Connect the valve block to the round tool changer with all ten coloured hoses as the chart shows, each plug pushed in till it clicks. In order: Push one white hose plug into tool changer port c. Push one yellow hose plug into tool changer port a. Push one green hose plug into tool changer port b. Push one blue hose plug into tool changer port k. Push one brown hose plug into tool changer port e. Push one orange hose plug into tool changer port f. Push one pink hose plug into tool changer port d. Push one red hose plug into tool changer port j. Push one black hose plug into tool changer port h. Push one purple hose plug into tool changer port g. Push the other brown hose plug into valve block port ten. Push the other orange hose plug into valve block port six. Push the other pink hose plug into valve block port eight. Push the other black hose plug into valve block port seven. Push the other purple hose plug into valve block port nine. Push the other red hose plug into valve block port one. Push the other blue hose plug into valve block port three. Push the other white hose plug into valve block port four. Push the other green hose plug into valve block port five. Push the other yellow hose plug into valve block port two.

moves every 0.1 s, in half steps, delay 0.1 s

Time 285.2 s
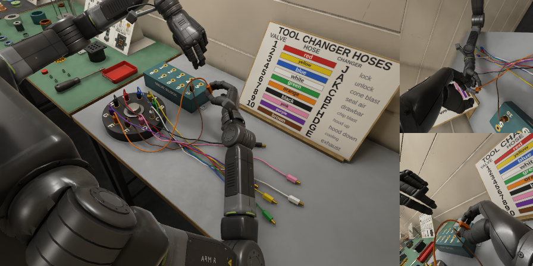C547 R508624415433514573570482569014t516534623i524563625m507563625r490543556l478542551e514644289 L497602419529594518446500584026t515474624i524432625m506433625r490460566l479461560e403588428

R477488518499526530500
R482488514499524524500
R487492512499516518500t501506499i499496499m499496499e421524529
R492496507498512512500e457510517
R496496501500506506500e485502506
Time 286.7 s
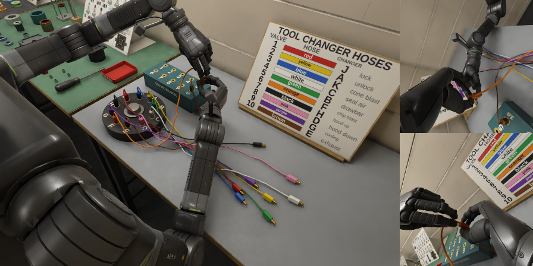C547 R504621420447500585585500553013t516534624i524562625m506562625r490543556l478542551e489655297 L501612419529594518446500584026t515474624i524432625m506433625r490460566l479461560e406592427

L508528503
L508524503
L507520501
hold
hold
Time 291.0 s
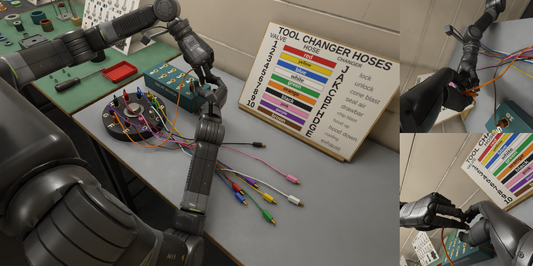C547 R504621420447500585585500553030t515524624i524569625m506569625r490540566l479539560e490655297 L503618420529594518446500584009t515468624i524444626m506444624r489457556l478458551e407595426

R513500478e521498477 L499478498
R521502461e532496461 L497466499
R530504451499500498500 L494462502500498500500
R537504447493498494500 L486468512500490500500e487476510
R543504446487496488500 L472480526501482502500e468486513
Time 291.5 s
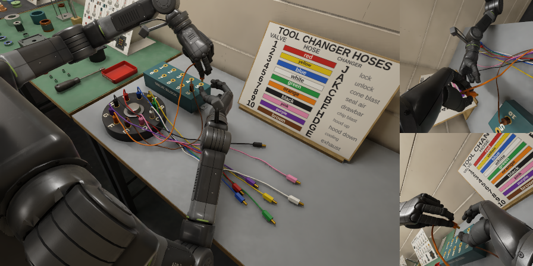C547 R511622410447504584584500554030t515524624i524569625m506569625r490541566l479539560e497654288 L501611422528594519443500582009t515468624i524444626m506444624r489457556l478458551e406591427

R548502447482494481500 L457494543501474502500e452496515
R550504448475492475500 L448502553501466502500e441504515
R553506449472492473500 L444506559501462502500e435502515
R553504449472492473500 L442506560501460502500
R553504449472492473500 L441506562501460502500t503490497i499508497
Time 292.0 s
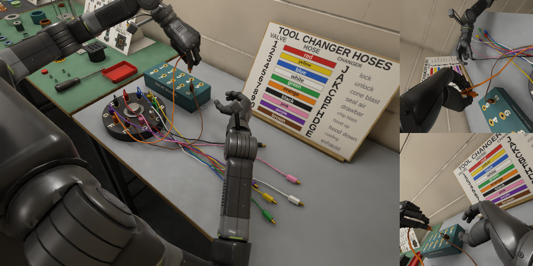C547 R523625397445532577581495559030t515524624i524569625m506569625r490541566l479539560e516643274 L489612436519594527422498562009t515468624i524444626m506444624r489457556l478458551e392591430

R553504449469492471500 L441504562503462501500
R553506449469492471500 L441506562503462501500
R551506450470492473500 L441504562501460502500t502490497i498509497m500503499
R551506450472492473500 L441506562501460504500
R552504451471492471500 L441504562501460504500
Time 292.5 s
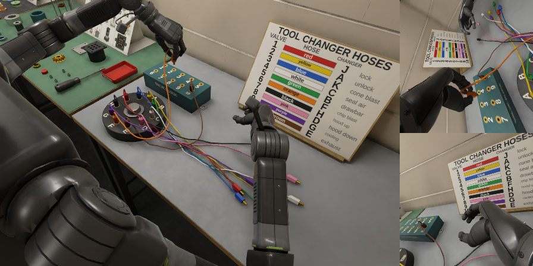C547 R537628384452563562575492566030t515524624i524569625m506569625r490541566l479539560e530628264 L474613452507594533406496533007t515467624i525446626m506444624r489457556l478458551e379591431

R554506451471492471500 L441506562503462503500
R552506451470492473500 L441506562503462501500
R549508450470492473500 L443508562503462501500e460492497
R550506452470492473500 L446510558501462502500
R550508452471492471500 L455528548501470502500
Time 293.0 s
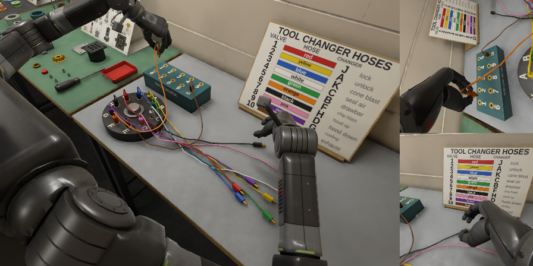C547 R550632371466585540568493573030t515524624i524569625m506569625r490541566l479539560e536616259 L460616468495594534400494501007t515467624i525446626m506444624r489457556l478458551e369590431

R552508451471492471500 L468548532501478502500
R550508452472492473500 L482562514
R550508452470492473500 L492562501
R549508450470492473500 L496552495
R547510451470492473500 L497534497
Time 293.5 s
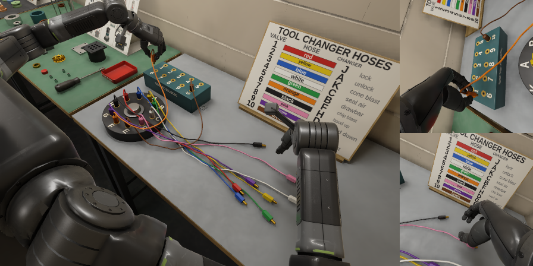C547 R564635358486598515562497578030t515524624i524569625m506569625r490541566l479539560e539608257 L457630470492594534400494494007t515467624i525446626m506444624r489457556l478458551e365595429

R543508457474492474500 L497514499
R537508464478494477500
R527504472484496483500
R516502481490498491500 L499498498
R505500491494498496500
